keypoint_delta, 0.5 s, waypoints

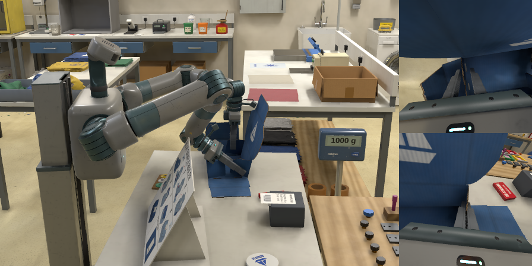R 158 789 1804, 80 57 -16, -17 -3 -98, 2. L 134 761 2036, -3 100 2, 2 2 -100, 30. Base. Camera 1617, -1 33 95, 100 2 0

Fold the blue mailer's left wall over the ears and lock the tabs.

R500503500500500497501500505 L499501500501499531502500471 B500500500
